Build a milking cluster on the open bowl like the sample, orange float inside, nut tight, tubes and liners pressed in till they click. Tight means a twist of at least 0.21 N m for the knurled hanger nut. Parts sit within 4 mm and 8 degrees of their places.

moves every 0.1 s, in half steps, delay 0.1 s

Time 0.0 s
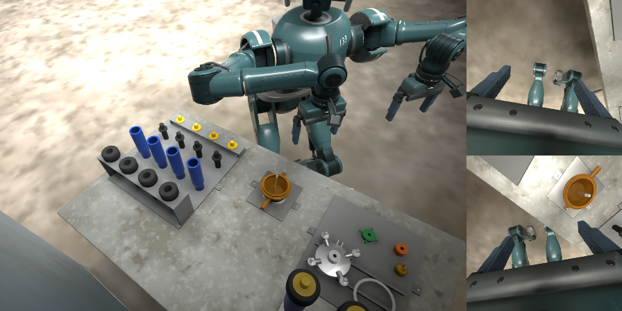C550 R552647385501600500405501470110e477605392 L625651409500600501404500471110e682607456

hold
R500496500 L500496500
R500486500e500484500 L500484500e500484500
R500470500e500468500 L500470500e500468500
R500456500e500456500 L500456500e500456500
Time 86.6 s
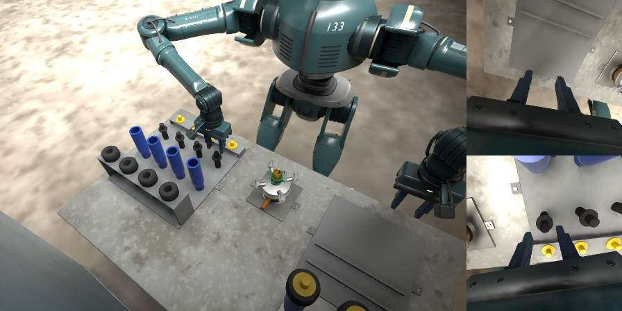C550 R476678401500600500411500546040e431601457 L595651327500600500413500550040e659595366

hold
R498512499500500500497
R497524501
R499532502500500500495
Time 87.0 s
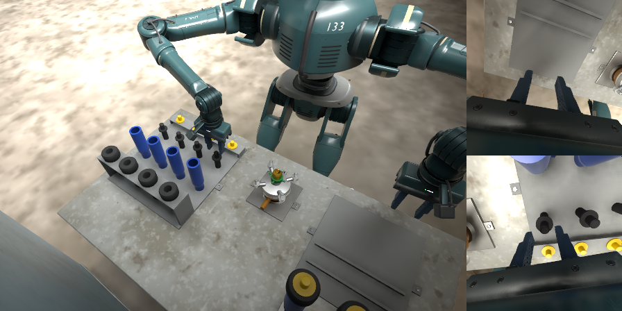C550 R476679401500600500411500547037e431602457 L595651327500600500413500550040e659595366

R500534500500500500490
R500532500
R500528500
R499518502
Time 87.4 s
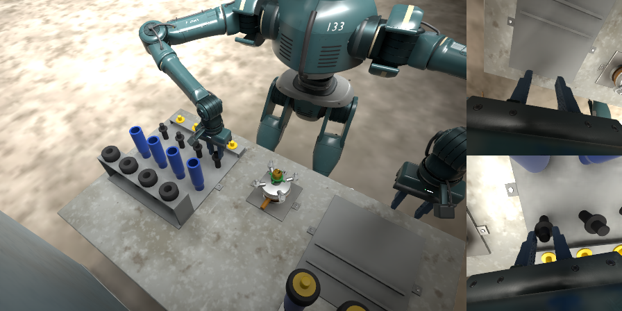C550 R476686401500600500411500546027e431605456 L595651327500600500413500550040e659595366

hold
hold
R500500500498500499481
hold
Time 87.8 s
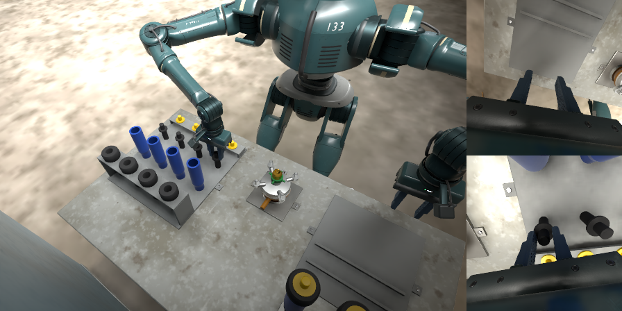C550 R476688401500600500411500546027e431606455 L595651327500600500413500550040e659595366

R500500500500500500500
hold
hold
hold
R501474498
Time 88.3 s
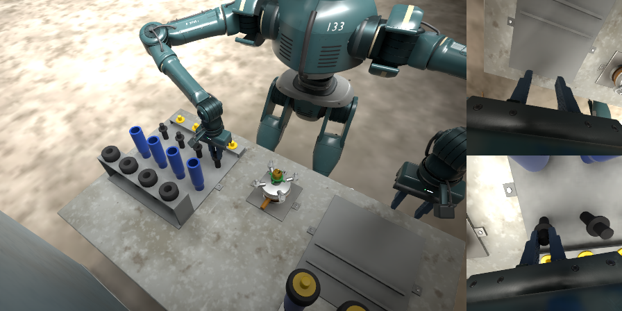C550 R476688401500600500411500546016e431606456 L595651327500600500413500550040e659595366

R504450495
R516432485
R535432470
R554436452
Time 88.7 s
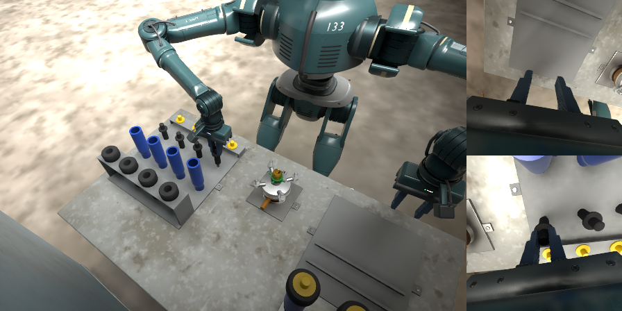C550 R477679400500600500411500547016e431603455 L595651327500600500413500550040e659595366

R568446440
R574452434
R577454433
R577456433
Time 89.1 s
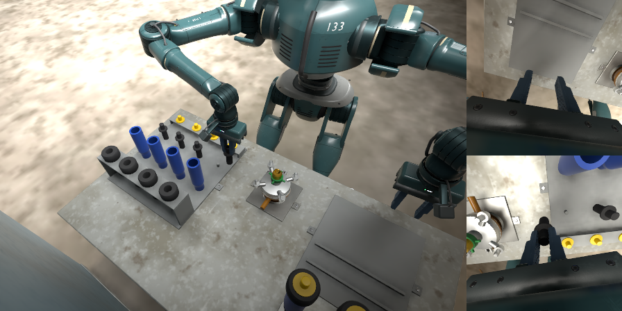C550 R490667388500600500411500546016e437598440 L595651327500600500413500550040e659595366

R577456433
R578458431
R578460429e570478428
R578466429e574480434
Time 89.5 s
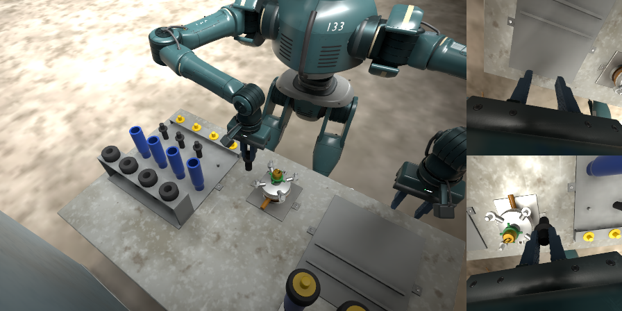C550 R506658375500600500411500546016e449595423 L595651327500600500413500550040e659595366

R578474431
R573490438
R560506448
R539524464
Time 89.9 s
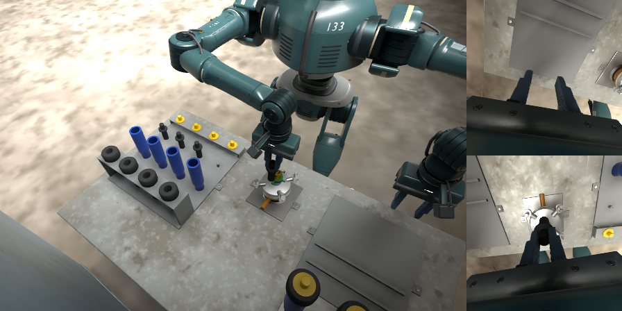C550 R523653361500600501411500546016e466593410 L595651327500600500413500550040e659595366

R520534480
R507526492
hold
hold
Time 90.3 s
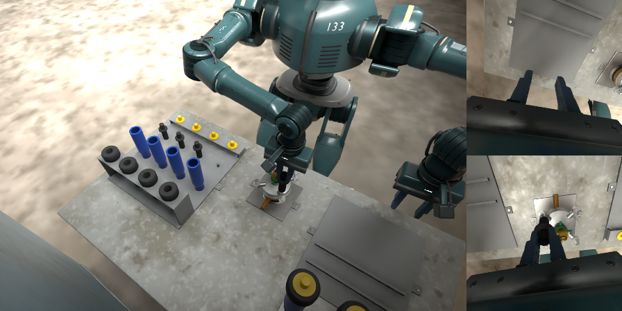C550 R529658356500600500411500546016e473596406 L595651327500600500413500550040e659595366

R499500502
R500502500
R501510496
R505520493502500501500
R505522493
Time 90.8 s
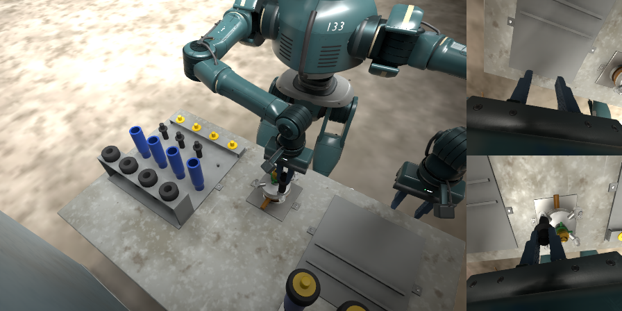C550 R529659356500600500411500546016e473596406 L595651327500600500413500550040e659595366

R503518497
R500516500
R500516500
R500518500
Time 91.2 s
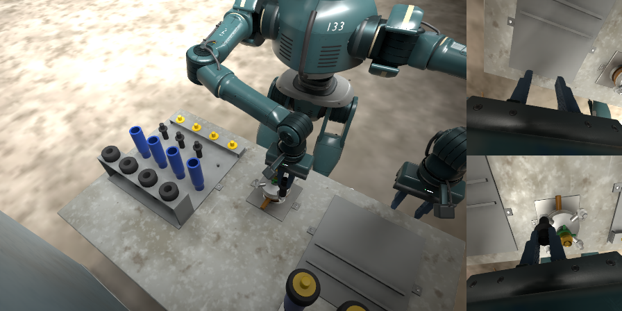C550 R529663355500600501411499546016e475599405 L595651327500600500413500550040e659595366

R500518500
R500520500
R500520500
R500524500
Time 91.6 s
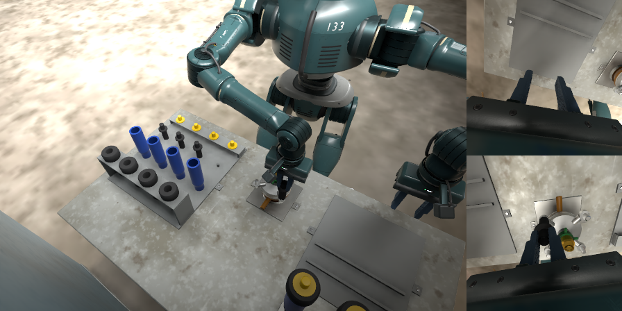C550 R529666355500600501411499546016e475600405 L595651327500600500413500550040e659595366

R500530500
R500532500
hold
hold
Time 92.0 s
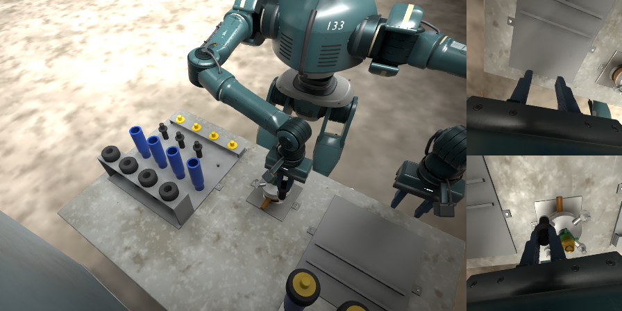C550 R529667355500600500411499546016e475601405 L595651327500600499413500550040e659595366

R500522500
R500514500
R500504500
R500498500
R500496500
